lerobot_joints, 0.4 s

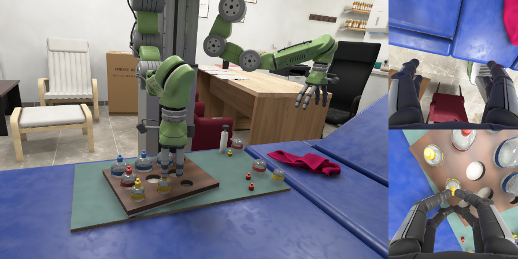R joints 14 -5 49 61 130 135 -37, 499 -297 793, -2 2 -100, -89 46 2, 3, tips 19 -9 146, 18 10 146, -18 6 145, -18 -4 146. L joints 43 -21 82 52 61 -148 108, 375 469 886, 0 0 -100, 0 -100 0, 126, tips 18 74 147, 18 -74 147, -18 -74 147, -18 74 147. Torso joints 674. Base. Camera 1025 -590 1134, -78 53 -34, 53 84 7
{"right_j1.pos": 13.9, "right_j2.pos": -4.5, "right_j3.pos": 49.3, "right_j4.pos": 60.6, "right_j5.pos": 130.5, "right_j6.pos": 135.2, "right_j7.pos": -36.6, "right_grip.pos": 2, "right_thumb_x.pos": 18.6, "right_thumb_y.pos": -9.1, "right_thumb_z.pos": 146.0, "right_index_x.pos": 18.4, "right_index_y.pos": 9.8, "right_index_z.pos": 145.8, "right_middle_x.pos": -18.4, "right_middle_y.pos": 6.4, "right_middle_z.pos": 145.5, "right_ring_x.pos": -18.4, "right_ring_y.pos": -4.1, "right_ring_z.pos": 145.7, "left_j1.pos": 42.6, "left_j2.pos": -20.8, "left_j3.pos": 81.8, "left_j4.pos": 52.0, "left_j5.pos": 60.5, "left_j6.pos": -148.5, "left_j7.pos": 107.9, "left_grip.pos": 100, "left_thumb_x.pos": 18.4, "left_thumb_y.pos": 74.0, "left_thumb_z.pos": 146.6, "left_index_x.pos": 18.4, "left_index_y.pos": -74.1, "left_index_z.pos": 146.5, "left_middle_x.pos": -18.4, "left_middle_y.pos": -74.1, "left_middle_z.pos": 146.5, "left_ring_x.pos": -18.4, "left_ring_y.pos": 74.1, "left_ring_z.pos": 146.5, "t1.pos": 674.0, "forward.pos": 0.0, "left.pos": 0.0, "turn_left.pos": 0.0}

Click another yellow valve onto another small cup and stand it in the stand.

{"right_j1.pos": 13.9, "right_j2.pos": -4.6, "right_j3.pos": 49.4, "right_j4.pos": 60.6, "right_j5.pos": 130.4, "right_j6.pos": 135.3, "right_j7.pos": -36.6, "right_grip.pos": 8, "right_thumb_x.pos": 18.6, "right_thumb_y.pos": -12.1, "right_thumb_z.pos": 146.2, "right_index_x.pos": 18.4, "right_index_y.pos": 13.6, "right_index_z.pos": 146.2, "right_middle_x.pos": -18.4, "right_middle_y.pos": 10.3, "right_middle_z.pos": 146.0, "right_ring_x.pos": -18.4, "right_ring_y.pos": -6.9, "right_ring_z.pos": 146.1, "left_j1.pos": 42.6, "left_j2.pos": -20.8, "left_j3.pos": 81.8, "left_j4.pos": 51.9, "left_j5.pos": 60.5, "left_j6.pos": -148.5, "left_j7.pos": 107.9, "left_grip.pos": 100, "left_thumb_x.pos": 18.4, "left_thumb_y.pos": 74.0, "left_thumb_z.pos": 146.6, "left_index_x.pos": 18.4, "left_index_y.pos": -74.1, "left_index_z.pos": 146.5, "left_middle_x.pos": -18.4, "left_middle_y.pos": -74.1, "left_middle_z.pos": 146.5, "left_ring_x.pos": -18.4, "left_ring_y.pos": 74.1, "left_ring_z.pos": 146.5, "t1.pos": 673.9, "forward.pos": 0.0, "left.pos": -0.1, "turn_left.pos": 0.0}
